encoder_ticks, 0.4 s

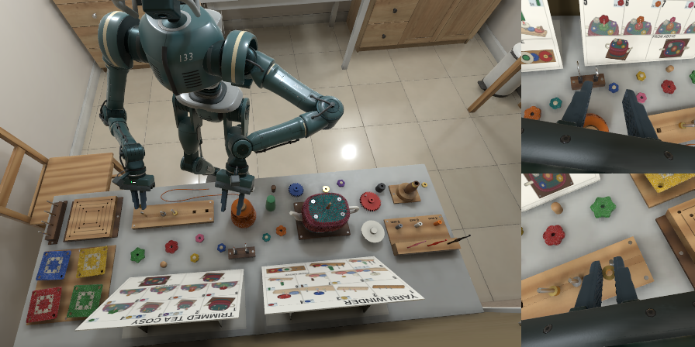R joints 28 19 -47 107 7 -78 -139, 519 -71 99, 66 11 -74, 17 -99 0, 16. L joints 53 73 -58 129 -139 68 60, 485 294 230, 71 1 -71, 1 -100 -1, 40. Torso joints 446. Base. Camera 724 473 1052, -42 -13 -90, -26 97 -2
2362,2269,1517,3267,2124,1156,469,16,2648,2876,1386,3519,470,2821,2731,40,446,0,0,2048

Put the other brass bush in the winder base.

2377,2263,1519,3240,2132,1168,463,0,2648,2876,1386,3519,470,2821,2731,40,446,0,0,2048
